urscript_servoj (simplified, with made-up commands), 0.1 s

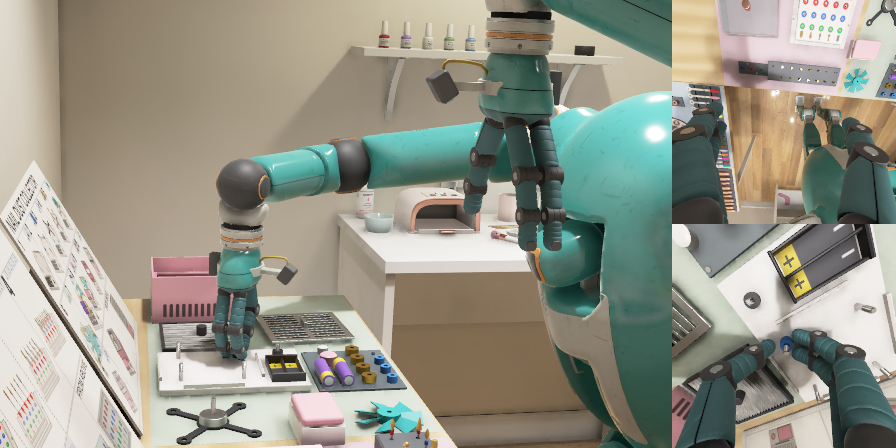R joints 86 53 -58 89 78 -93 -7, 550 -186 29, 0 -1 -100, 50 87 -1, 17, tips 0 -18 145, 12 16 146, -12 16 146. L joints 115 94 -56 114 -60 111 -35, 383 302 319, 0 0 -100, 0 -100 0, 126, tips 0 75 145, 12 -74 147, -12 -74 147. Torso joints 419. Base. Camera 746 1070 481, -25 -95 -21, -97 25 4
right: servoj([1.4954, 0.9322, -1.0180, 1.5613, 1.3658, -1.6182, -0.1298])
right: rq_move(220)
right: set_thumb([0.000, -0.018, 0.145])
right: set_index([0.012, 0.016, 0.146])
right: set_middle([-0.012, 0.016, 0.146])
left: servoj([2.0113, 1.6321, -0.9760, 1.9861, -1.0502, 1.9380, -0.6098])
left: rq_move(0)
left: set_thumb([0.000, 0.075, 0.145])
left: set_index([0.012, -0.074, 0.147])
left: set_middle([-0.012, -0.074, 0.147])
set_torso([0.419])
set_base([0.000, 0.000, 0.0000])

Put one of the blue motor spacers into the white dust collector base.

right: rq_move(215)
right: set_thumb([0.000, -0.019, 0.146])
right: set_index([0.012, 0.017, 0.146])
right: set_middle([-0.012, 0.018, 0.146])
set_base([0.000, 0.000, -0.0001])
